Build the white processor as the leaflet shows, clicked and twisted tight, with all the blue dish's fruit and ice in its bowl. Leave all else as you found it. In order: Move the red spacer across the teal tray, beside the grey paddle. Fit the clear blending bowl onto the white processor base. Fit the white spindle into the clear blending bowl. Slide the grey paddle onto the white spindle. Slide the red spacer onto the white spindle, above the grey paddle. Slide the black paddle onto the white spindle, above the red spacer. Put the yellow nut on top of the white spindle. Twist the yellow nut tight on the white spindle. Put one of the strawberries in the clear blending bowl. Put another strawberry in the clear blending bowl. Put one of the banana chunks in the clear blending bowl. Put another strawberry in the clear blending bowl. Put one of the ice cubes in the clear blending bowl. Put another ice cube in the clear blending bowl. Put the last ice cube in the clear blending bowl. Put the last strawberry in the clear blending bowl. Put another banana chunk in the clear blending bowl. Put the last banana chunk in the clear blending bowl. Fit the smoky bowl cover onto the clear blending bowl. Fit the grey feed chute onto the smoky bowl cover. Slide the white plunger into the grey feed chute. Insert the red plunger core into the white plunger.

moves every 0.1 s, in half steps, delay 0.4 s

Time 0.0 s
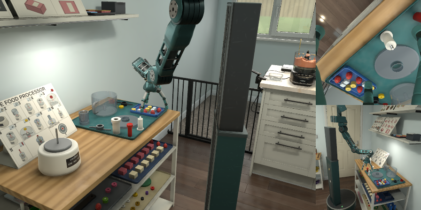C520 R494637613500600500401500513148t500416653i573542653m427542653e505577556

hold
B500500498
B500500494
B500500488
B500500481
B500500475
B500500470
R501500501 B500500464
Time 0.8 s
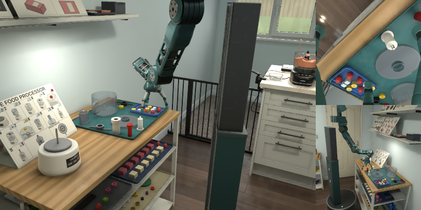C520 R495637614500600500401500514148t500416653i573542653m427542653e506577556

B500500458
B500500453
B500500449
R501500499 B500500444
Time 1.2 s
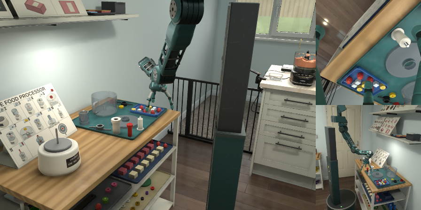C520 R505637618500600500403500523148t500416653i573542653m427542653e510577560

B500500439
B500500435
B500500431
B500500428
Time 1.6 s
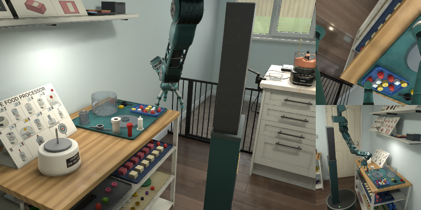C520 R522637623500600500407500538148t500416653i573542653m427542653e518577565

B500500425
B500500422
B500500419
B500500418
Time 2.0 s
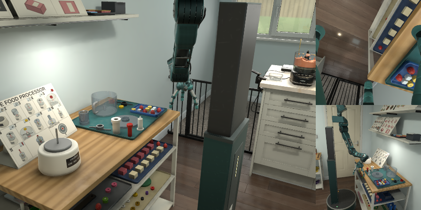C520 R545637625500600500417500556148t500416653i573542653m427542653e530577569

R503500500 B500500416
B500500415
B500500414
B500500414
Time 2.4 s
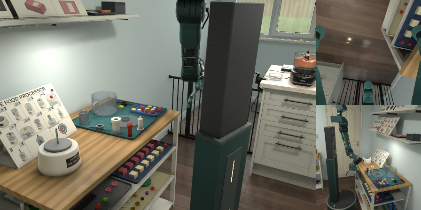C520 R573637622500600500433500574148t500416653i573542653m427542653e544577571

B500500414
B500500415
B500500416
B500500418
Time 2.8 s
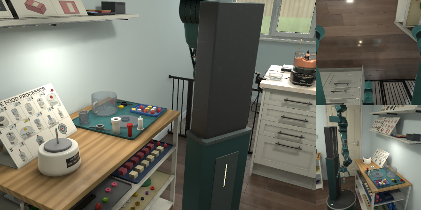C520 R601637611500600500454500589148t500416653i573542653m427542653e560577570

B500500419
B500500421
B500500425
B500500428
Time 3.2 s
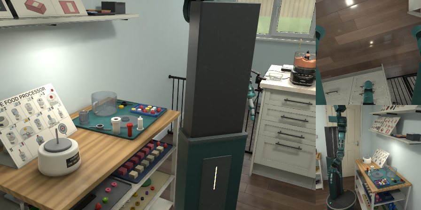C520 R624637594500600500478500598148t500416653i573542653m427542653e574577564

R499498501 B500500432
B500500436
R499500501 B500500440
B500500444
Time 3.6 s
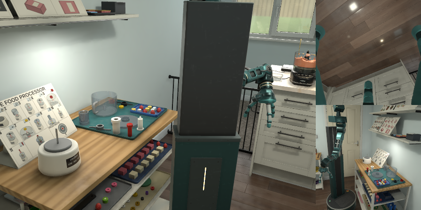C520 R641637574500600500501500600148t500416653i573542653m427542653e585577556

B500500449
B500500454
B500500460
B500500465
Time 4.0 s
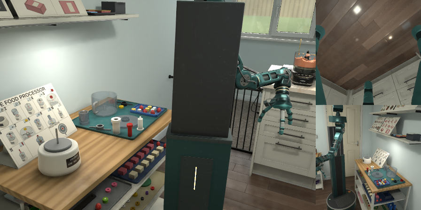C520 R651637555500600500519500598148t500416653i573542653m427542653e593577548

B500500471
R499500501 B500500476
B500500482
R500500503 B500500488
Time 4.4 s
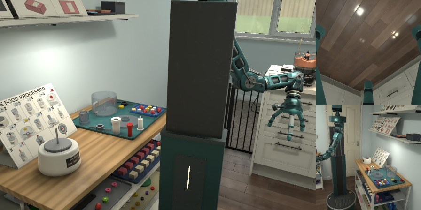C520 R655637542500600500532500595148t500416653i573542653m427542653e597577542

hold
B503500499
B510500500
B520500500
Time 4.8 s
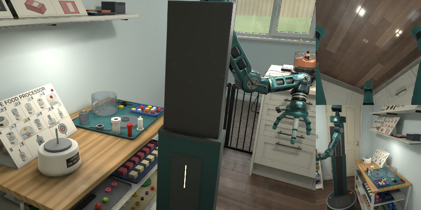C520 R657637535500600500537500593148t500416653i573542653m427542653e599577539

R501500504 B530500501
B539500501
B547500500
B554500499
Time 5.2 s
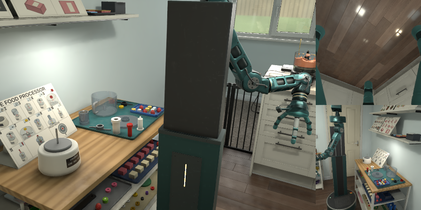C520 R658637538500600500537500593148t500416653i573542653m427542653e601577543

B559500499
B563500500
B567500500
B569500500
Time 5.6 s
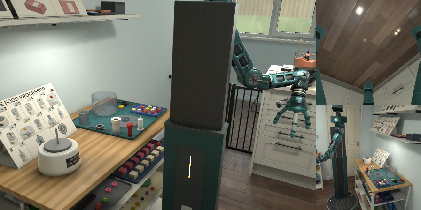C520 R666637557500600500537500593148t500416653i573542653m427542653e608577561

B569500499
B568500499
B566500499
B562500500
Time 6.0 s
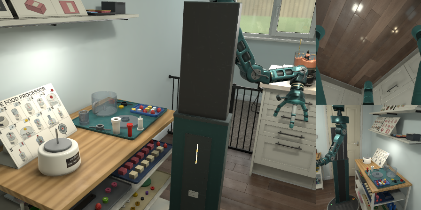C520 R677637584500600500537500593148t500416653i573542653m427542653e618577587

B557500500
B550500500
B543500500
B535500500
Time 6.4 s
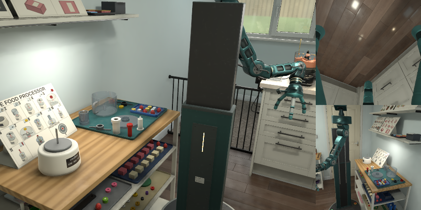C520 R687637611500600500538500593148t500416653i573542653m427542653e629577614

B526500500
B517500500
hold
B501500503
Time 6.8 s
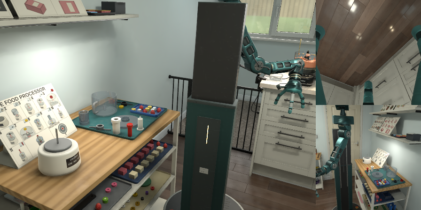C520 R695637629500600500538500593148t500416653i573542653m427542653e637577632

B499500509
B500500518
B500500526
R500502506 B500500533
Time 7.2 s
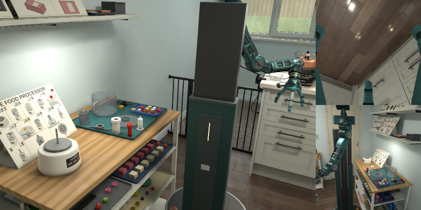C520 R696637633500600500537500593148t500416653i573542653m427542653e638577636

B500500540
R499500501 B500500547
B500500553
B500500558
